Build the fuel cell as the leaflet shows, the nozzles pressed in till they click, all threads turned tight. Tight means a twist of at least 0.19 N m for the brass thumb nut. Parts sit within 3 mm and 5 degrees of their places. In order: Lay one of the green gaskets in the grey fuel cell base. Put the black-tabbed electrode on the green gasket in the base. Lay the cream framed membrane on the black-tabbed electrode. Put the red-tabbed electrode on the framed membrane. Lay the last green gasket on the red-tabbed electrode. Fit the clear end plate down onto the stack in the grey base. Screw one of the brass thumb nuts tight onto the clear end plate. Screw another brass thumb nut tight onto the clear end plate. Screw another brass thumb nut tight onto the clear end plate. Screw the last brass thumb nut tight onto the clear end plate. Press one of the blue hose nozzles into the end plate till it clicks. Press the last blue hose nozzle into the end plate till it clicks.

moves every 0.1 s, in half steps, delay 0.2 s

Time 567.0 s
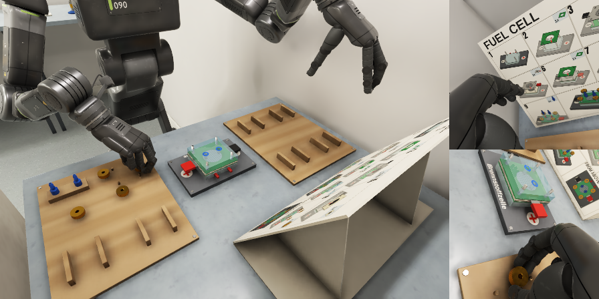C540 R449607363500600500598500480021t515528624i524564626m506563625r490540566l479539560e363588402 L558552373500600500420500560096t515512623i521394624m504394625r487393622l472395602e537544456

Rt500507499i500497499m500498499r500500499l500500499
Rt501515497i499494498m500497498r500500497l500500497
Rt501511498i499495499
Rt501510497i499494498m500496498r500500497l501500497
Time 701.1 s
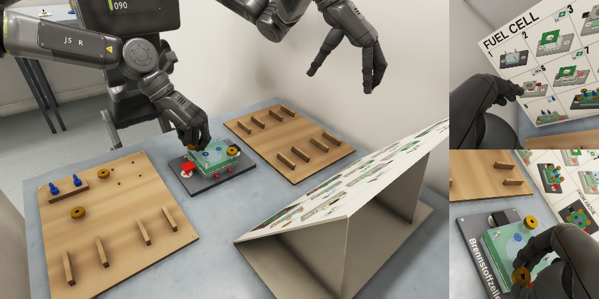C540 R481596373500600501590500456016t513532624i524561625m507566626r490541564l479539557e388521355 L558552373500600500420500560096t515512623i521394624m504394625r487393622l472395602e538543456

R494498494499598502500t509525491l500500498
R492498494499556502500t511526490i499491497r500500497l500500498
Rt514527490i499493497m497480491l500500498
hold
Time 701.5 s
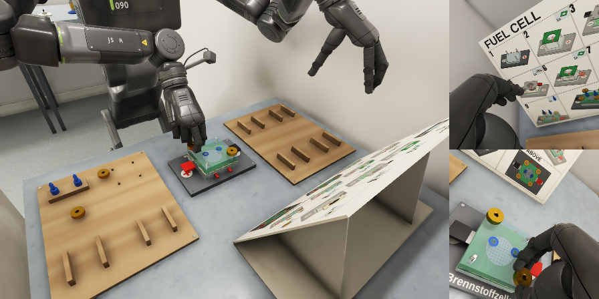C540 R482596373501600501541500409015t507532624i523558624m508566626r490541561l479540554e401530358 L559552373499600500420500559096t515512623i521394624m504394625r487393622l472395602e538543456

Rt515527490i497492497r500501497l500501498
Rt512522493i497492498m498485494r500500498
Rt504508498i499497499m499494498r500499500l501500500
Rt499500500i500500499m501500500r500500502l500499501
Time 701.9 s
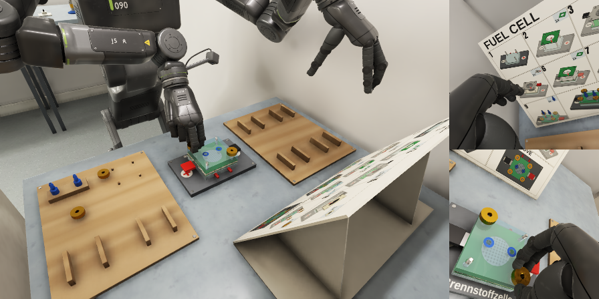C540 R481596373501600500537500407015t509532624i525560625m507565626r490541558l478540552e403531359 L558551373500600500420500560096t515512623i521394624m504394625r487393622l472395602e538543456

Rt500499500i500501500m501501500
Rt501498500i500502500m500502500r500500501l500500501
Rt501498500i500502500m500502500
Rt501495500i500504500m500505500r500500501
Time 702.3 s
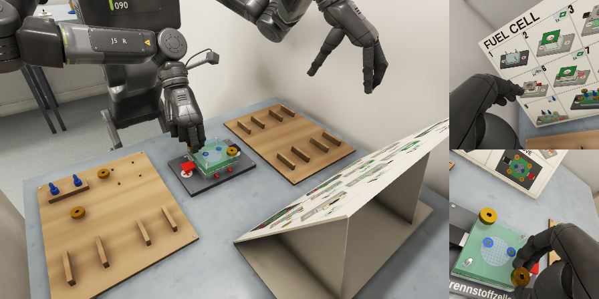C540 R481596373501600500537500407019t508530624i525561625m508567627r490541559l478540553e403531359 L559552373500600500420500560096t515512623i521394624m504394625r487393622l472395602e538543456

Rt503492500i500510500m499507499r500500502l501499502
Rt505493500i498511500m499504499r500499503l501498503
Ri498506500m499501499r500499503
Rt503499500i499501500l500500502
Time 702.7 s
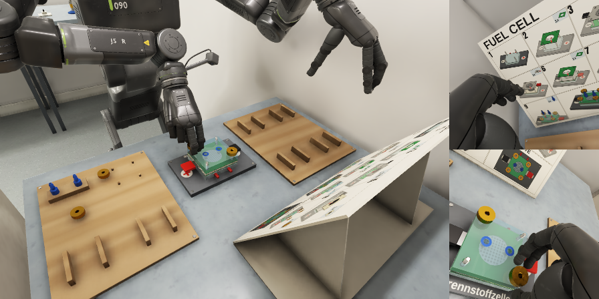C540 R480596372500600500537500407033t511524624i525569625m507573626r490540561l479539554e403531359 L558552373500600500420500560096t515512623i521394624m504394625r487393622l472395602e538543456

Rr500500502l500500502
Rr500500502
Rl500500502
R497496501r500500502
R497486501r500501501
R497474501l500501501
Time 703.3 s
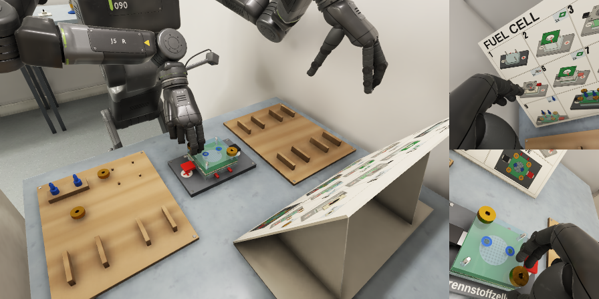C540 R481596372500600500537500407037t514521624i524573625m507573625r490539565l479538558e403531359 L558552373500600500420500560096t515512623i521394624m504394625r487393622l472395602e538543456

R499468502
R499470502
R499480502
R497490501
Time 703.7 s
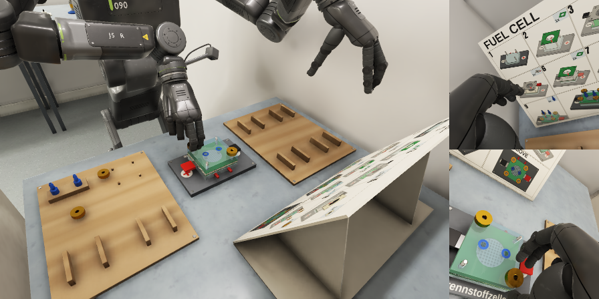C540 R481592372500600500537500407037t514521624i524573625m507573625r490540566l479539559e402529358 L558552373500600500420500560096t515512623i521394624m504394625r487393622l472395602e538543456

hold
hold
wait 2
R487498498500496500500e486492495
R473500494500494500500e474488492
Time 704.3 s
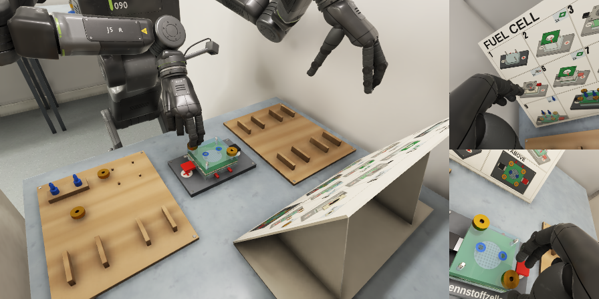C540 R480590372500600500537500407037t514521624i524573625m507573625r490540566l479539560e402528358 L558552373500600500420500560096t515512623i521394624m504394625r487393622l472395602e538543456

R466500489500492500500
R468500493500492500500
R481498497
hold
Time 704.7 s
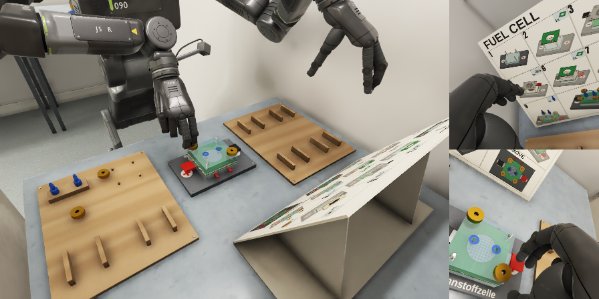C540 R476590371500600500541500409037t514521624i524573625m507573625r490540566l479539560e398526357 L558552373500600500420500560096t515512623i521394624m504394625r487393622l472395602e538543456

R499498502
hold
hold
hold
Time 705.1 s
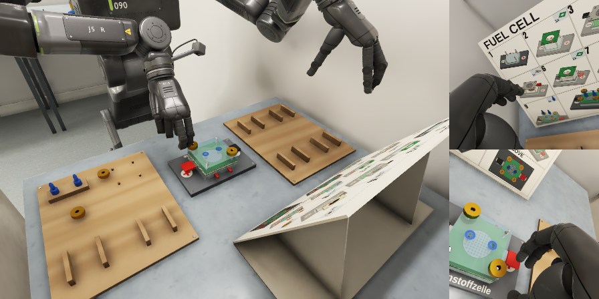C540 R474590371500600500542500409037t514521624i524573625m507573625r490540566l479539560e395526356 L558552373500600500420500560096t515512623i521394624m504394625r487393622l472395602e538543456

R497498501
R498498499
R498498499
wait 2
R483498496498496499500
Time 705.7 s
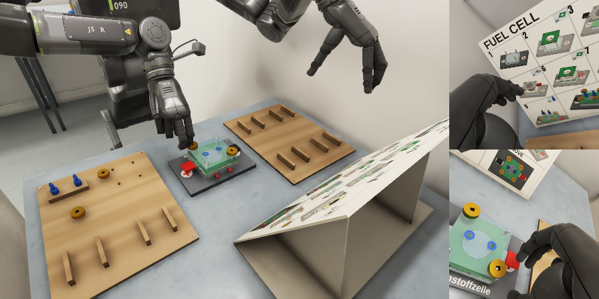C540 R474590370500600500542500409037t514521624i524573625m507573625r490540566l479539560e395526356 L558552373500600500420500560096t515512623i521394624m504394625r487393622l472395602e538543456

R470500494498492499500
R462500491500492500500
R467500492500492500500
R479500495
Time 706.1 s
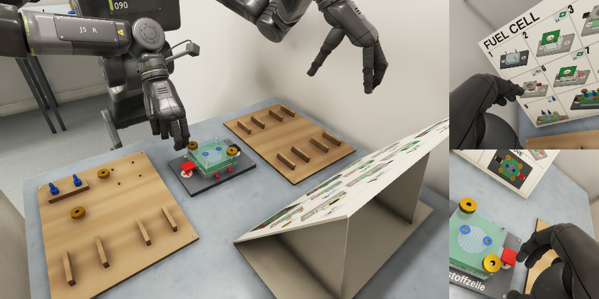C540 R471590369500600500545500411037t514521624i524573625m507573625r490540566l479539560e391526356 L558552373500600500420500560096t515512623i521394624m504394625r487393622l472395602e538543456

hold
R499498502
hold
hold
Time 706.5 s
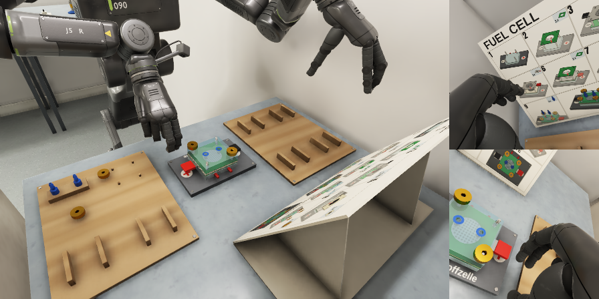C540 R467590368500600500547500412037t514521624i524573625m507573625r490540566l479539560e386525355 L558552373500600500420500560096t515512623i521394624m504394625r487393622l472395602e538543456

Re496516502
Re487550508
Re480582515
Re480594523
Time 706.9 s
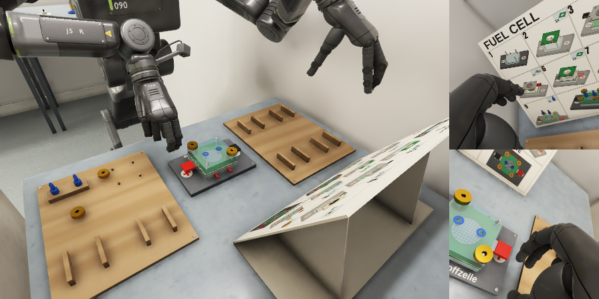C540 R468590368500600500548500412037t514521624i524573625m507573625r490540566l479539560e386526355 L558551373500600500420500560096t515512623i521394624m504394625r487393622l472395602e538543456

Re484594528
Re489590534
R499498502e495590540
Re499588545
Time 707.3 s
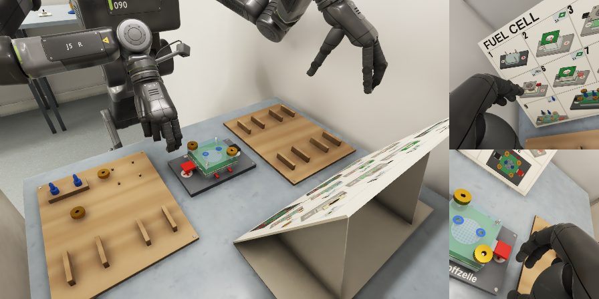C540 R467590368500600500547500412037t514521624i524573625m507573625r490540566l479539560e382543359 L558552373500600500420500560096t515512623i521394624m504394625r487393622l472395602e538543456

Re503586550
Re507582558
Re512580564
Re516576569
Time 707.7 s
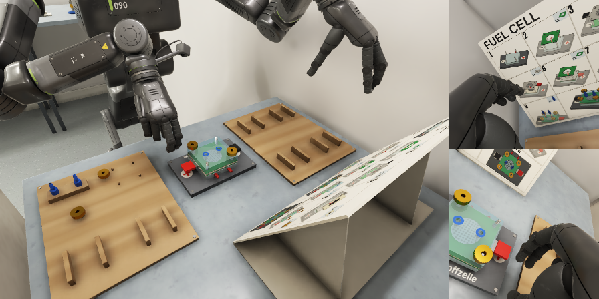C540 R467590368500600500548500412037t514521624i524573625m507573625r490540566l479539560e382561368 L558552373500600500420500560096t515512623i521394624m504394625r487393622l472395602e538543456

Re523574573
R500498500e528568579
Re533560583
R497500501e537554588
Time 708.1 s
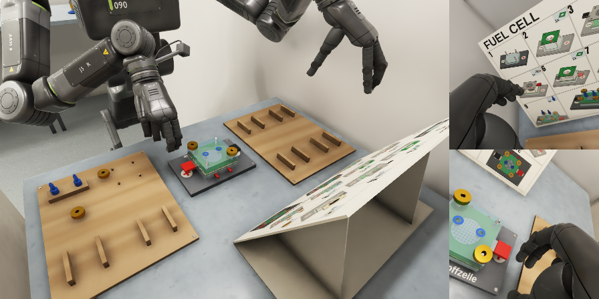C540 R468590368500600500548500412037t514521624i524573625m507573625r490540566l479539560e385576382 L558552373500600500420500560096t515512623i521394624m504394625r487393622l472395602e538543456

Re542548591
Re548540593
Re540526573
hold
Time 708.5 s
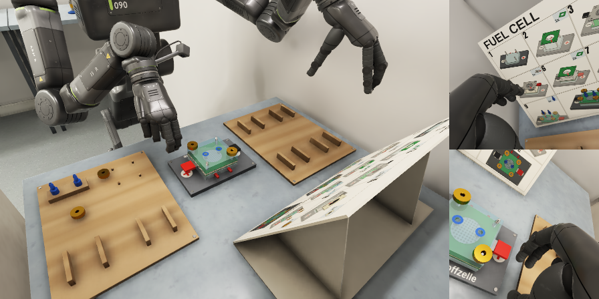C540 R467590368500600501548500412037t514521624i524573625m507573625r490540566l479539560e392588399 L558552373500600500420500560096t515512623i521394624m504394625r487393622l472395602e538543456

hold
hold
R476498493500494500500e471498485
R451500486500488500500e436496466
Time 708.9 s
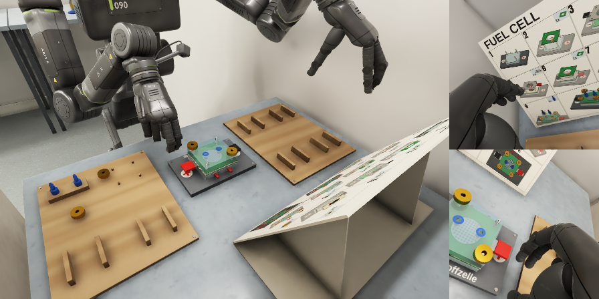C540 R468590368500600500548500412037t514521624i524573625m507573625r490540566l479539560e397591408 L559552373500600500420500560096t515512623i521394624m504394625r487393622l472395602e538543456

R425504479500482500500e395490448
R409506475500478500500e378488459
R399510471500474500500
R396514471500474500500
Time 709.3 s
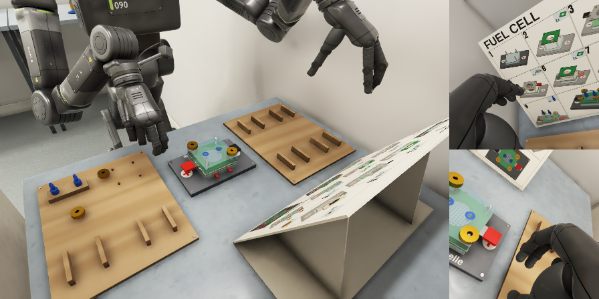C540 R457591365500600500555500417037t514521624i524573625m507573625r490540566l479539560e386590403 L559552373500600500420500560096t515512623i521394624m504394625r487393622l472395602e538543456

R403522473500474500500
R411528474500476500500
R430530479500482500500
R448524487500488500500
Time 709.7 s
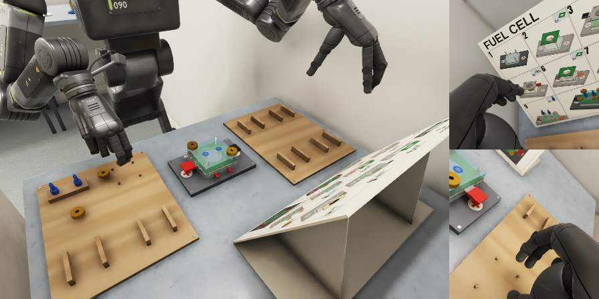C540 R438595359500600500570500428037t514521624i524573625m507573625r490540566l479539560e361587401 L558551373500600500420500560096t515512623i521394624m504394625r487393622l472395602e538543456

R473512494
hold
hold
hold
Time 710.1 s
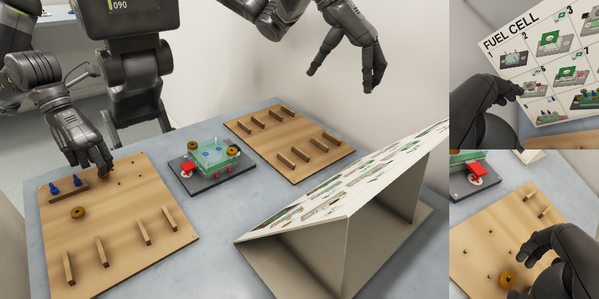C540 R429599356500600500575500434037t514521624i524573625m507573625r490540566l479539560e347583405 L558551373500600500420500560096t515512623i521394624m504394625r487393622l472395602e538543456

hold
R501498503
R502500504
hold
R501498503
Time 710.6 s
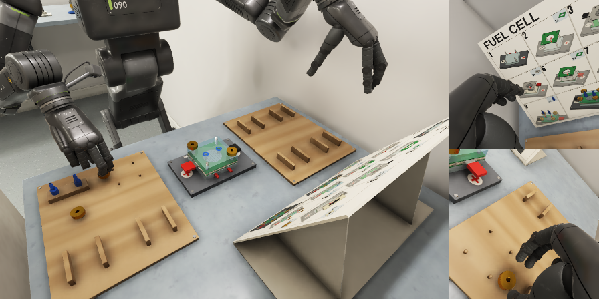C540 R429599356500600500575500434037t514521624i524573625m507573625r490540566l479539560e347583405 L558551373500600500420500560096t515512623i521394624m504394625r487393622l472395602e538543456

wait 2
Re510510509
Re533528530
Re555540544
Re566542549
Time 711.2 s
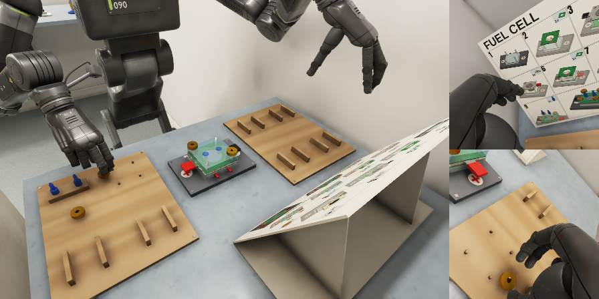C540 R429599357500600500575500433037t514521624i524573625m507573625r490540566l479539560e348584405 L558552373500600500420500560096t515512623i521394624m504394625r487393622l472395602e538543456

Re570540550
Re574534548
R499498502e576528544
Re579522544
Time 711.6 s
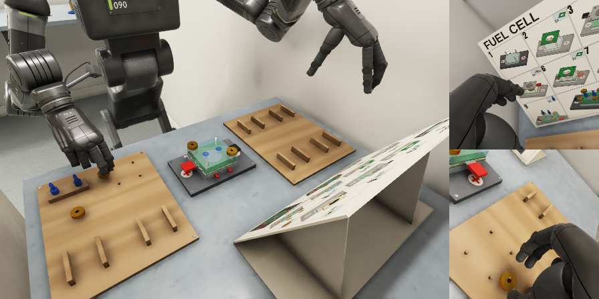C540 R429599357500600500575500434037t514521624i524573625m507573625r490540566l479539560e360592415 L558552373500600500420500560096t515512623i521394624m504394625r487393622l472395602e538543456

Re581516540
R499498502e571510534
Re543504519
hold
